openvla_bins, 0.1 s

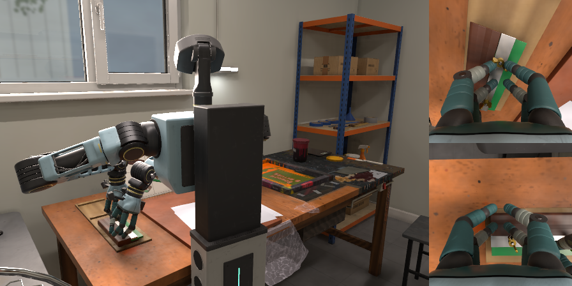R -332 307 1068, -37 92 -11, -62 -16 76, 9, tips 19 -13 131, 19 13 131, -19 13 131, -19 -13 131. L -367 283 1198, 0 98 21, 56 -17 81, 11, tips 19 13 131, 19 -14 132, -19 -12 131, -19 13 131. Base. Camera 574, 0 -98 -21

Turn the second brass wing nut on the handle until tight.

128 128 128 128 128 128 21 128 128 128 128 128 128 128 128 128 128 128 128 125 128 127 128 173 138 22 128 128 128 128 128 128 128 128 128 128 128 128 128 128 128
